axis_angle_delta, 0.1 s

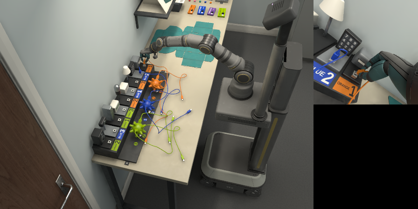R 684 -94 128, 13 4 -99, 98 -15 13, 1, tips 12 30 105, 14 50 106, 6 38 53. Base. Camera 105 1312 1491, 23 -60 -77, -96 -27 -7

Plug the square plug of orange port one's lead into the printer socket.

position: 0.0 0.0 -0.2; rotation: -0.84 0.55 0.00 1.1; gripper: 0.0; thumb: 0.1 1.0 -0.3; index: 0.1 -0.9 -0.3; middle: 0.0 0.0 0.0
base: 0.0 0.0 0.0
